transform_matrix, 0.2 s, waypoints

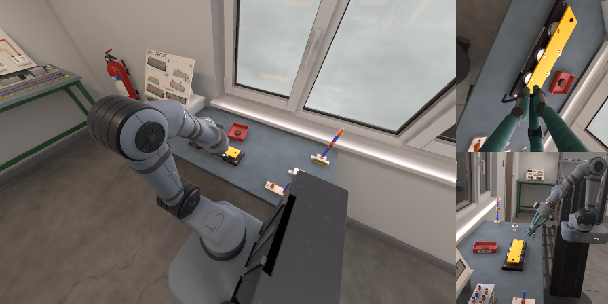R 258 -321 106, 12 -52 -84, 94 -21 26, 9. Base. Head -59 49. Camera -20 101 670, 34 -56 -75, -86 -51 0
matrix: 0.317 0.941 0.119 0.258 0.826 -0.213 -0.522 -0.321 -0.466 0.264 -0.844 0.106; gripper: 0.009
base: 0.000 0.000 0.000
head: -1.031 0.854

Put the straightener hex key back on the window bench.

matrix: 0.194 0.972 0.131 0.264 0.827 -0.091 -0.554 -0.310 -0.527 0.216 -0.822 0.105; gripper: 0.000
